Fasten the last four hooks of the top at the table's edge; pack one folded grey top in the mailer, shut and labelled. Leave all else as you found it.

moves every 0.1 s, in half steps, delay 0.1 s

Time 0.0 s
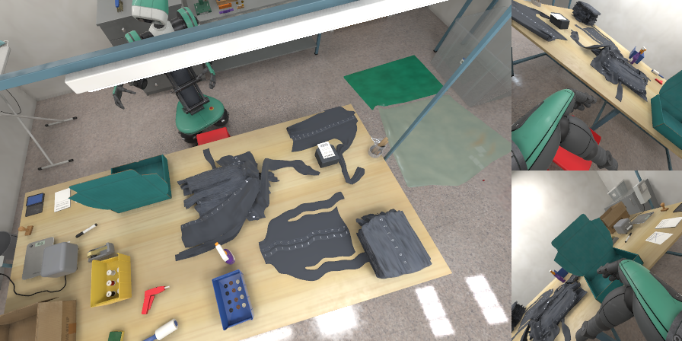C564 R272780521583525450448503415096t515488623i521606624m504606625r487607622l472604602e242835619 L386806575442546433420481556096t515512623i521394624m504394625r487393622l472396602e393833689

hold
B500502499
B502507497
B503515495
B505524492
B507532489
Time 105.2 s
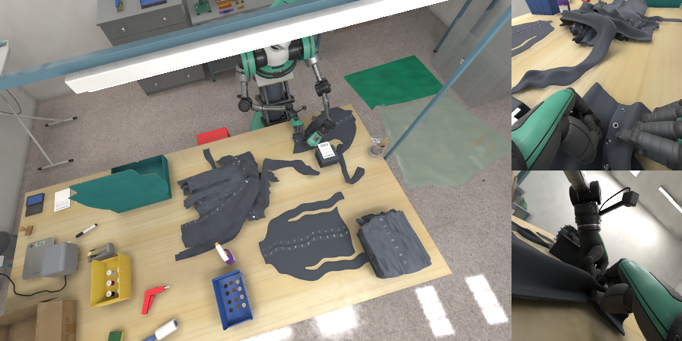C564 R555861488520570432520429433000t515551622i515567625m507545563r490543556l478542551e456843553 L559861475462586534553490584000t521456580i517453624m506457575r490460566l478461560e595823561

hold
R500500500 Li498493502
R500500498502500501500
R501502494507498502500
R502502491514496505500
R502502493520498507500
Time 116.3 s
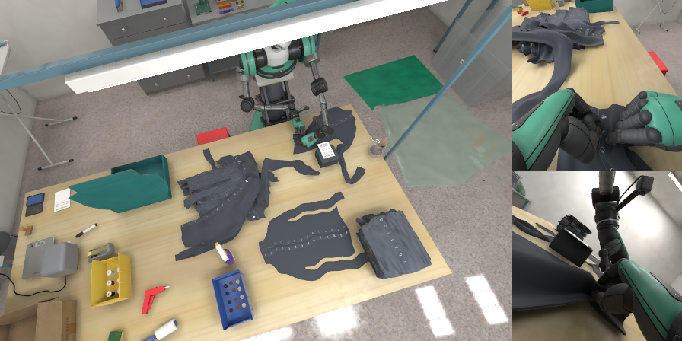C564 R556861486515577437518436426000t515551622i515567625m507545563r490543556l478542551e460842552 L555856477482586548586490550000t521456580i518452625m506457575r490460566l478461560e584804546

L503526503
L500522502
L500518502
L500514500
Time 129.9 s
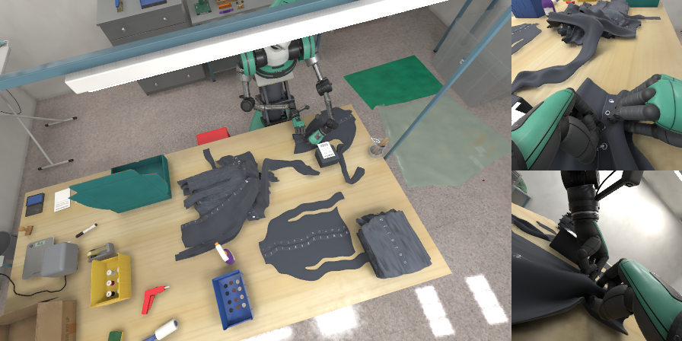C564 R556860487514579440518438423000t516539623i515563625m507543571r490541563l479539557e461842552 L563861480466586538563491577000t521456580i517454624m506457575r490460566l478461560e597822562

Rt499486502m500500501
R500502502t499487502 Li497486503
R499494504500498500500t499487502r500500502
R496486509498498499500t500488502 Li497485503
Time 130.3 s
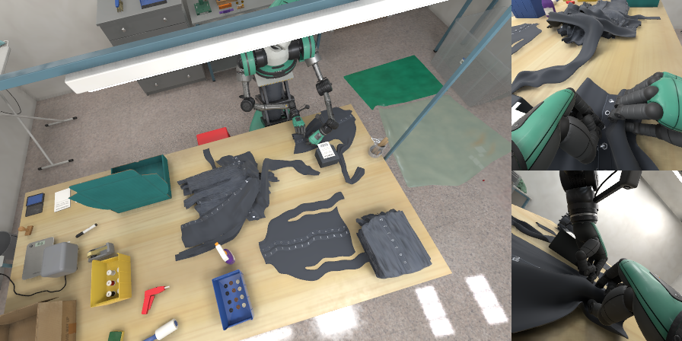C564 R556859487514579440518438424006t515533623i515562625m506544574r490541565l478539559e461842552 L563861480466586538563491577000t521456580i517453624m506457575r490460566l478461560e597822562

R493484512496500499500t501501500i501495499m500500499e489500497
R494482516t501512498i501490497m500500497r500500497l501501498 Li497484503
R491482515498500499500t502521495i503485495
R493484514t501517495i502487495m500500497l501501497
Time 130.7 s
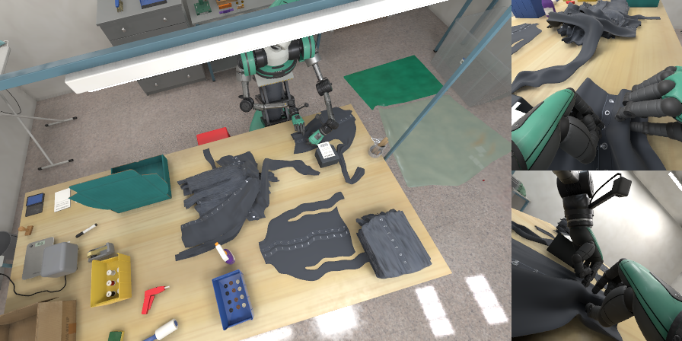C564 R555856489515577438518436425006t515530624i516558624m506544573r490541565l479539559e459843552 L563861480466586538563491577000t521456580i517453624m506457575r490460566l478461560e597822562

Rt499494502i498510503m500500503r500500502l500500502
Rm500500502r500500502l500500502
Rm500500502
Rm500500501r500500501l500500501
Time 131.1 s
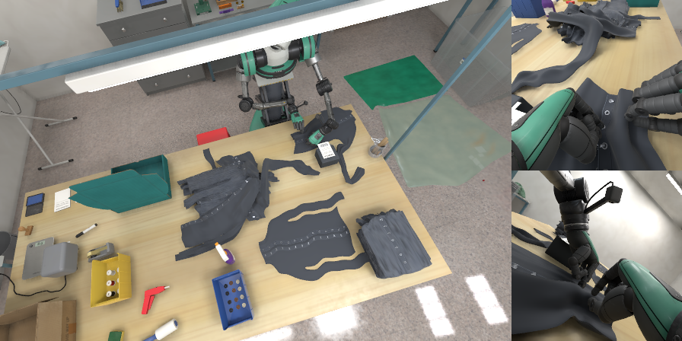C564 R554854491516577438518436425000t515537623i516556624m506543573r490540564l479540558e457843553 L563861480466586538563491577000t521456580i517453624m506457575r490460566l478461560e597822562

L499512502
R500500498 L499502502
L498488500i497485503
L488484495500506500500
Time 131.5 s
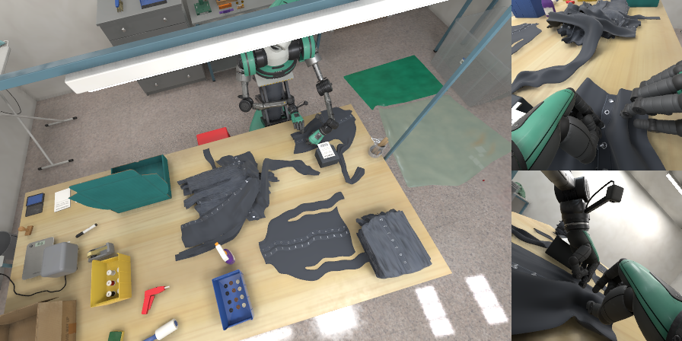C564 R554854491516577438518436425007t515531624i515562626m506544574r490541566l479539560e458843552 L563860480466586538563490577000t521456580i517450625m506457575r490460566l478461560e597822562

L478486487500514500500
L467490481500520500500i499494500
L466492479500520500500i501505499
L476496487500514500500i501508498
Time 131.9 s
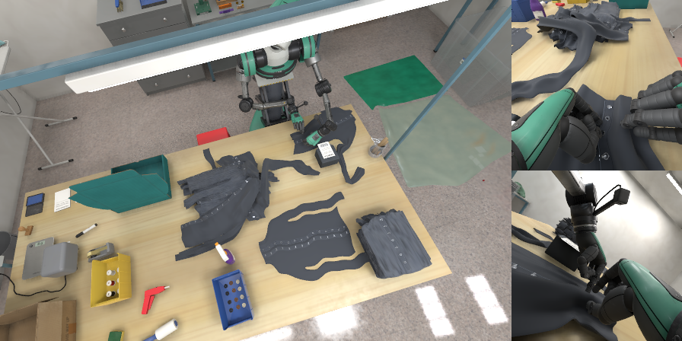C564 R554854491515577438518436425007t515531624i515562626m506544574r490541566l479539560e457843552 L560858478469586541569490572000t521456580i516443627m506457575r490460566l478461560e594818557

Li501508498
hold
L500500500
hold
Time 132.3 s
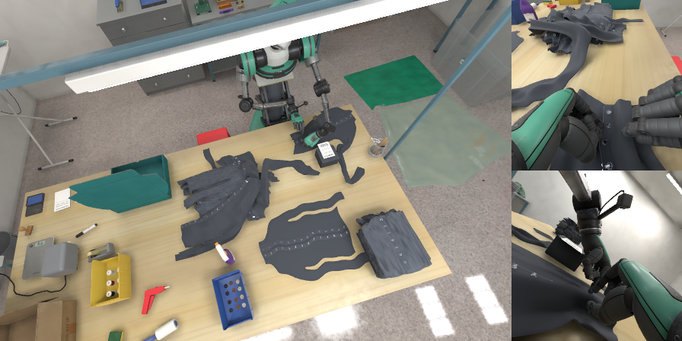C564 R554854491516577438518436425007t515531624i515562626m506544574r490541566l479539560e457843552 L557858477472586543573490568000t521456580i517452625m506457575r490460566l478461560e591815553

hold
R498494500507500502500 L501500487
R496490499515498504500 L501502479
R496488499517498504500 L500510482
R493492498515498504500 L501522494
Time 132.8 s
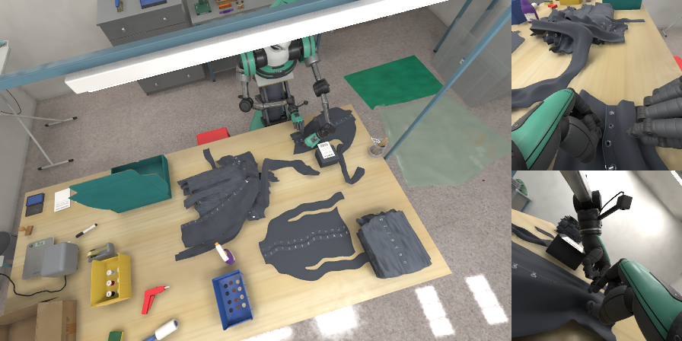C564 R554853491515579440519438424007t515531624i515562626m506544574r490541566l479539560e458843552 L557858475472586543573490568000t521456580i517452625m506457575r490460566l478461560e589812551

R494490499514500505500 L500524500
R496490499514500505500 L502518500
hold
hold
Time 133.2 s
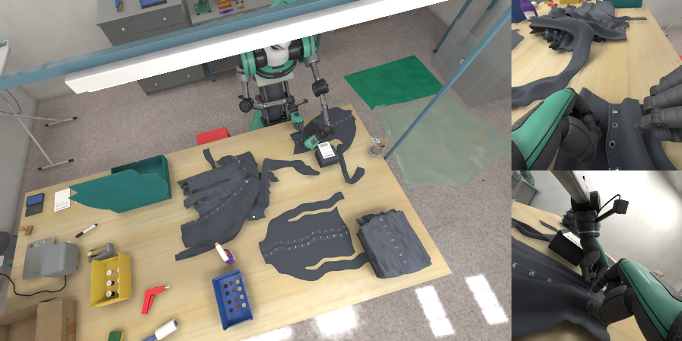C564 R552851491513586450521449417007t515531624i515562626m506544574r490541566l479539560e459842551 L557861473472586543573491568000t521456580i517453624m506457575r490460566l478461560e587810550

hold
Li500498501
R500500500 Li500497501
Li499497501
R500498502 Li499496501
hold
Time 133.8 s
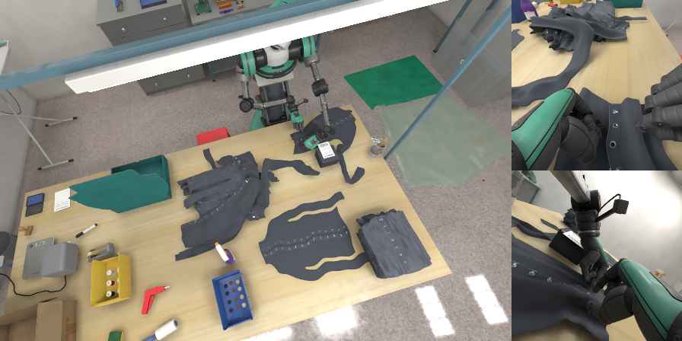C564 R552851491512586451522450416007t515531624i515562626m506544574r490541566l479539560e459842551 L557861473472586542573491568000t521456580i518454624m506457575r490460566l478461560e587810550

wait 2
Rt502501500i500503500
Rt522508499i499518501m500498509r500500502 Li499495502
Rt543527488i501548495m498522541r499502525l500499510
Rt547545472i504564482m495572548r495537552l494514536 Li499494502
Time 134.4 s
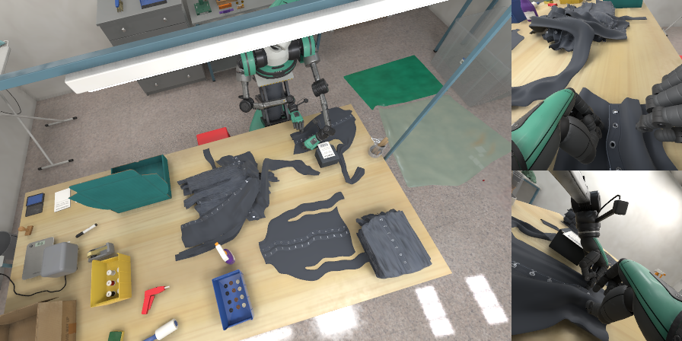C564 R552851492512586451522450416008t521532625i515567626m506543577r490540566l479539560e459842551 L557861473472586542573491568000t521456580i518454624m506457575r490460566l478461560e587810550

Rt527555459i511559472m496604518r493590538l485555541
Rt497551459i509531480m500583490r494596508l479580515
Rt493529475i507512490l485564493 Li498494502
Rt493511490i502500500r500517490l495528486
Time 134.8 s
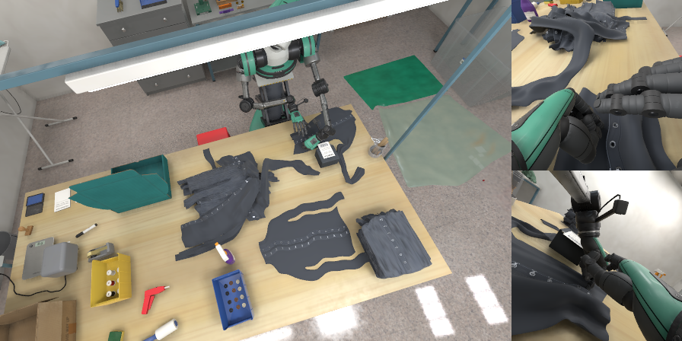C564 R552851492512586451522450416033t568590584i524637603m502639615r483619616l464589605e459842551 L557861473472586543573491568000t521456580i518453624m506457575r490460566l478461560e587810550

Rt499495504i497485513m501486509r500499500l500505496
Rt495481512i491453526m500441517r501469514l502487508
Rt485468514i492425522m501406490r504422503l509450512
Rt472458505i496427509m502417457r507411465l516426485
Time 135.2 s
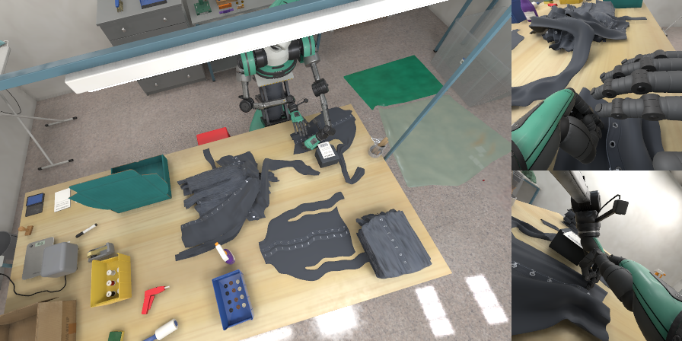C564 R552851492512586451522450416021t560599578i523630610m504638614r483634607l459617591e459842551 L557861473472586543573491568000t521456580i517453624m506457575r490460566l478461560e587810550

Rt470463495m503457456r506439449l514441463
Rt479474493i501480496r503480463l512474459 Li498493502
Rt488486495i501493498m500498493
Rm500500494r500500495
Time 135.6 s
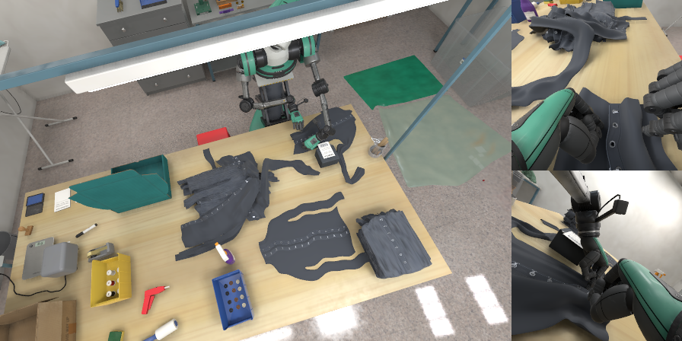C564 R552851492512586451522450416000t528550584i517551626m506544580r490540572l476539567e459842551 L557861473472586543573491568000t521456580i517453624m506457575r490460566l478461560e587810550

Ri500498500l500500498
Rt499499499
Rt499499499
Rr500500499
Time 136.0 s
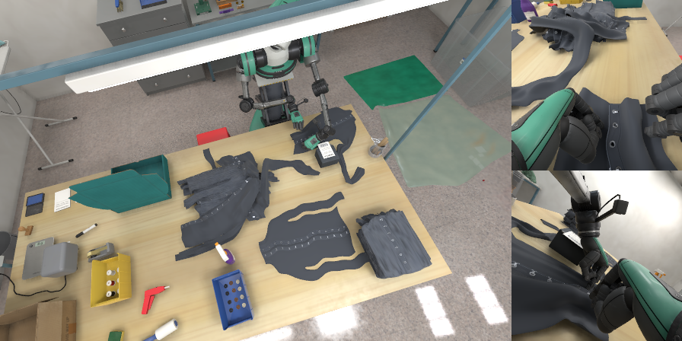C564 R552851492512586451522450416000t522545581i517548625m506544574r490540567l478539560e459842551 L557861473472586543573491568000t521456580i517453624m506457575r490460566l478461560e587810550

hold
Li498492502
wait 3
R498504482
R496508466
R493510456e492488483
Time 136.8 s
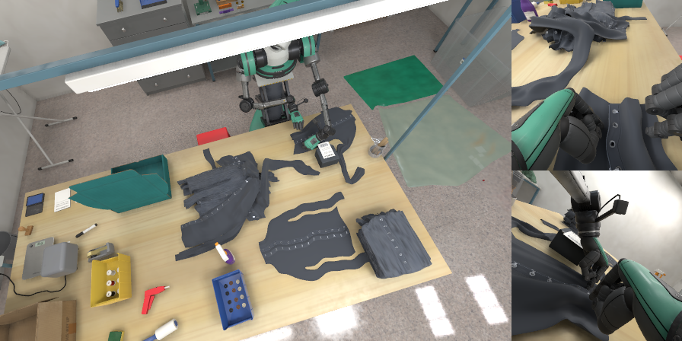C564 R552851491512586451522450416000t521544580i517547624m506544574r490540566l478539560e459842551 L557861473472586543573491568000t521456580i517453624m506457575r490460566l478461560e587810550

R495512456
R498516459
R500522465 Li498491502
R501524477
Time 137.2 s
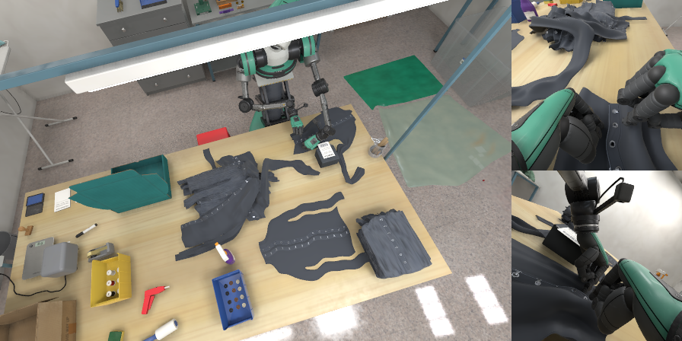C564 R551854482512586451521450416000t521544580i517547624m506544574r490540566l478539560e458840548 L557861473472586543573490568000t521456580i517453624m506457575r490460566l478461560e587810550

R502522489500498500500
R501518496
R501514494 Li498490503
R502510491
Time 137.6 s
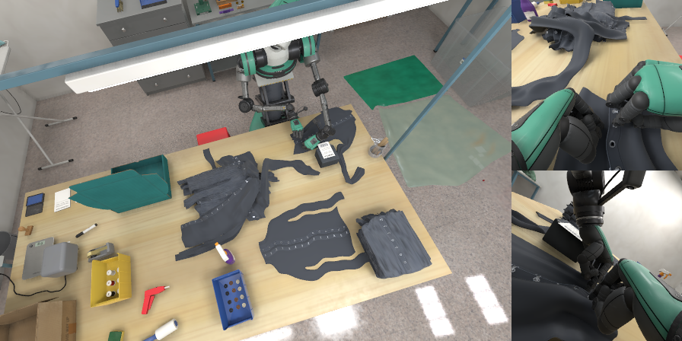C564 R551858480513587451522450416000t521544580i517547624m506544574r490540566l478539560e458840548 L557861473472586543573490568000t521456580i517453624m506457575r490460566l478461560e587810550

R504510493
R503510495
R501512498
hold
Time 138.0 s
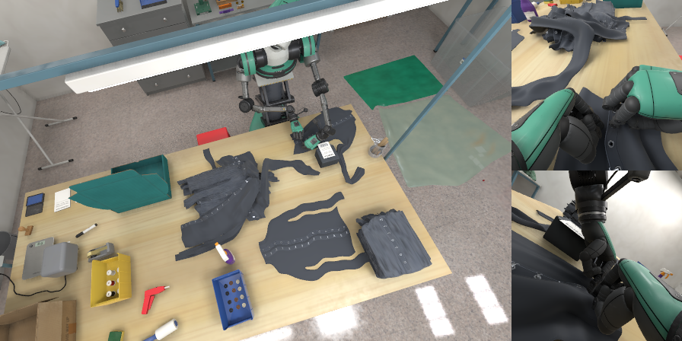C564 R551860478513586451522450416000t521544580i517547624m506544574r490540566l478539560e459840548 L557861473472586543573491568000t521456580i517452625m506457575r490460566l478461560e587810550

R500504498
Ri500502501
hold
hold
